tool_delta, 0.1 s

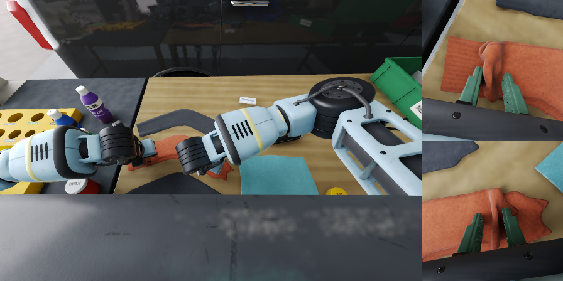R 3 501 232, 21 91 37, 87 0 -49, 30. L -239 501 247, -11 94 32, 94 -1 34, 31. Base. Head 0 58. Camera 520, 0 85 53, 100 0 0

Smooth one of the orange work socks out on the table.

R500503501500500500505 L500497501500500500504 B500500500
